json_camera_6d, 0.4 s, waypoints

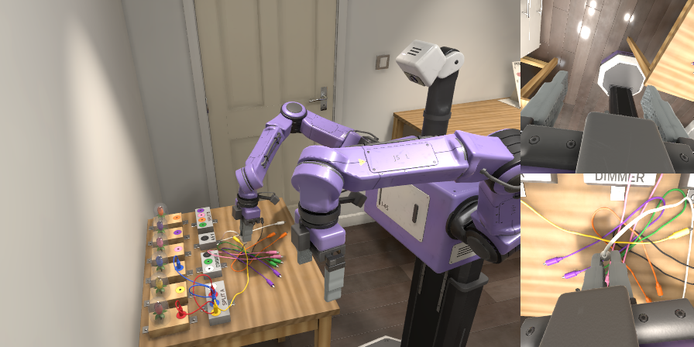R -48 204 1250, -7 90 42, -42 -41 81, 10. L 106 184 705, 5 88 47, -36 -42 83, 94. Base. Camera 882, -6 -88 -47
{"right": {"position": [-0.048, 0.204, 1.250], "rotation": [-0.903, 0.121, -0.412, -0.423, -0.412, 0.807], "gripper": 0.010}, "left": {"position": [0.106, 0.184, 0.705], "rotation": [-0.930, 0.215, -0.297, -0.363, -0.422, 0.831], "gripper": 0.094}, "base": [0.000, 0.000, 0.000]}

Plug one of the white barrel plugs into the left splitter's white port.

{"right": {"position": [-0.111, 0.256, 1.174], "rotation": [-0.878, -0.252, -0.407, -0.268, -0.446, 0.854], "gripper": 0.000}, "left": {"position": [0.105, 0.184, 0.705], "rotation": [-0.930, 0.215, -0.297, -0.362, -0.423, 0.831], "gripper": 0.094}, "base": [0.000, 0.000, 0.000]}
